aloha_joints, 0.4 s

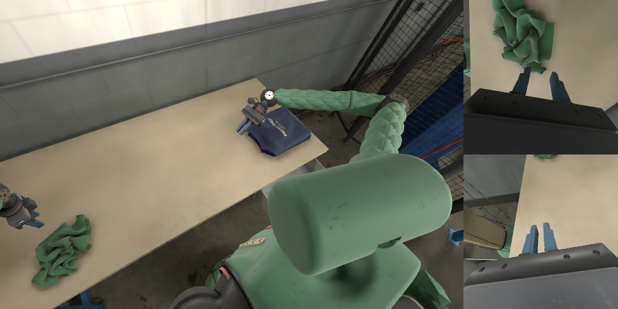R joints 81 73 -94 118 135 -54 -75, 611 -253 1058, -12 81 -58, 99 15 0, 12. L joints 100 80 -113 104 -92 77 -55, 662 609 993, 0 0 -100, 98 19 0, 39. Torso joints 759. Base. Camera 110 204 1828, 43 -37 -82, -54 -83 9
[1.751, 1.404, -1.967, 1.822, -1.598, 1.347, -0.966, 0.36, 1.407, 1.275, -1.638, 2.061, 2.348, -0.938, -1.316, 0.11, 0.759, 0.000, 0.000, 0.000]

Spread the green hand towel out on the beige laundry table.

[1.686, 1.418, -1.993, 1.698, -1.595, 1.257, -0.982, 0.32, 1.407, 1.275, -1.638, 2.061, 2.348, -0.939, -1.315, 0.11, 0.758, 0.000, 0.000, 0.000]
